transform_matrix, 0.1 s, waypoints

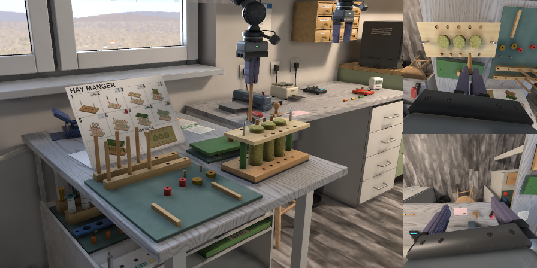R 254 -299 1152, 0 0 -100, 0 100 0, 94. L 257 323 1051, 0 0 -100, 23 97 0, 11. Base. Camera -493 1309 1253, 67 -68 -30, -71 -71 0
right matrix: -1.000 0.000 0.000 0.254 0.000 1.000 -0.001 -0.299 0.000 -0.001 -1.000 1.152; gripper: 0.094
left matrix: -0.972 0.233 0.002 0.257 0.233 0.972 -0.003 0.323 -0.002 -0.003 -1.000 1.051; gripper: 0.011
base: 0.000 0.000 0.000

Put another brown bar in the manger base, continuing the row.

right matrix: -1.000 0.000 0.000 0.254 0.000 1.000 -0.001 -0.298 0.000 -0.001 -1.000 1.151
left matrix: -0.973 0.232 -0.001 0.258 0.232 0.973 -0.005 0.323 0.000 -0.005 -1.000 1.042; gripper: 0.000
